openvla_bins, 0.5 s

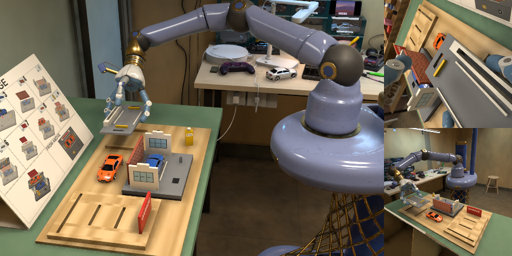R -198 -46 1257, -13 90 -42, 9 43 90, 102, tips 0 -58 147, 52 31 146, -51 30 146. Base. Camera 684, 0 -87 -49

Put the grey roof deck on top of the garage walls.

158 123 54 128 128 128 155 128 128 128 127 127 128 129 127 129 128 128 128
